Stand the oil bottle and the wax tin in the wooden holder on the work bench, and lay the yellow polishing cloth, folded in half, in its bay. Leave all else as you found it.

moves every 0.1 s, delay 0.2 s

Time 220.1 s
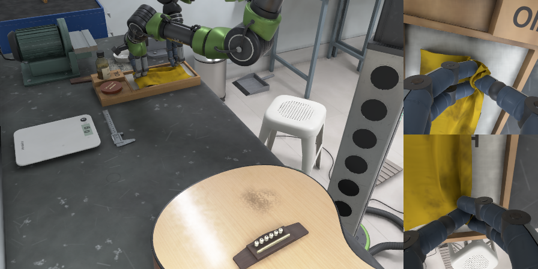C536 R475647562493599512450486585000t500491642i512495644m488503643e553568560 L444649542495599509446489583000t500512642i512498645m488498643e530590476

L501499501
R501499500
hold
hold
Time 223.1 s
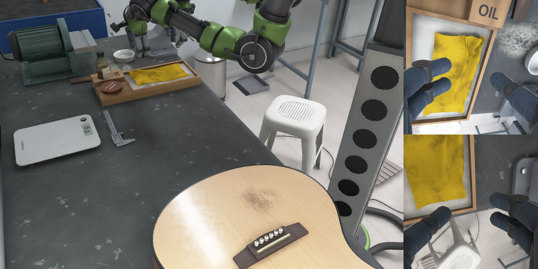C536 R477623560477592530457462582040t500471645i512528646m488528646e567580553 L446625538487595528447470579040t500529646i512472647m488472646e538593469

L476496456503500493500
L470500455503500492500
L465504458503500492500
L461510467503500493500
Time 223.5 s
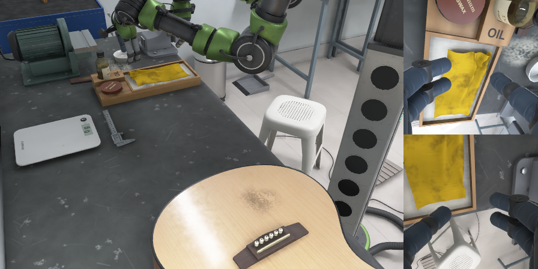C536 R477623559477592530457462582040t500471645i512528646m488528646e567580553 L438624525494595531445471578040t500529646i512472647m488472646e532592467

L458515475503500494500
L456520483503500494500
L456522488502500495500
L456523490502499495500
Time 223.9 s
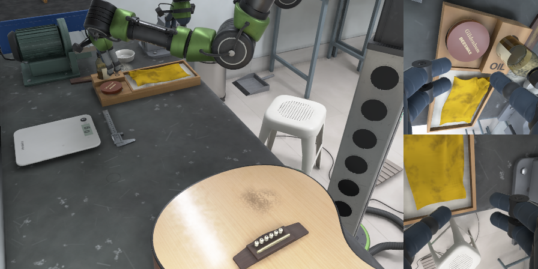C536 R477623559477592530457462582040t500471645i512528646m488528646e567580553 L423629515502594535443472577040t500529646i512472647m488472646e517587467

L459522492502499496500
L468517493502499497500
L478512495501500498500
L490506497
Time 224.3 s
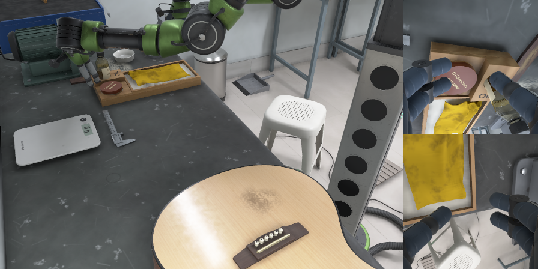C536 R477623560477592530457462582040t500471645i512528646m488528646e567580553 L408637512508592538441474576040t500529646i512472647m488472646e500576467

hold
hold
hold
hold
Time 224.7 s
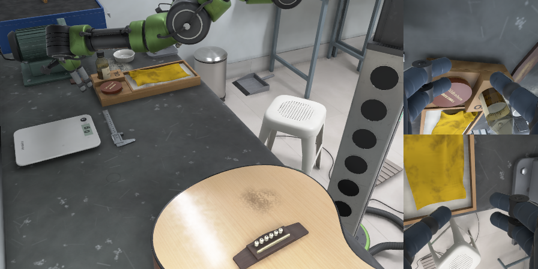C536 R477623559477592530457462582040t500471645i512528646m488528646e568580553 L405639511509592538441474576040t500529646i512472647m488472646e495572467

R501503502498501499500t500504500i500496500m500496500 L511493503497501501500t500496500i500504500m500504500
R501508503496501498500t500505500 L522487505494501503500t500489500i500511500m500511500
R501511505495501496500i500496500m500496500 L536479508491502505500t500489497i500509498m500508498
R502512505494501496500t500505500i500496500m500496500 L547474511488503506500t500498500i500502500m500502500
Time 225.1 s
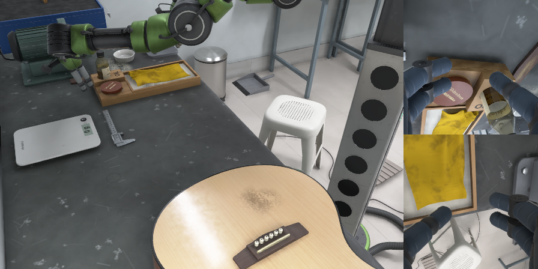C536 R476624560478593529457464583035t500473645i512526646m488526646e567580554 L408637512508593535441476577034t500526646i512475647m488475646e499576467

R502512505494501496500t500504499 L552473515486503507500t500498500i500502500m500502500
R501513505494501496500t500517494i500487496m500487496 L553476520485503507500t500484494i500513496m500513496
R500513505494501496500t500504499i500497500m500497500 L548483527485503507500t500498501i500502501m500502501
R500513505494502496500t500514495i500489497m500489497 L543490534485504507500t500494498i500505499m500505499
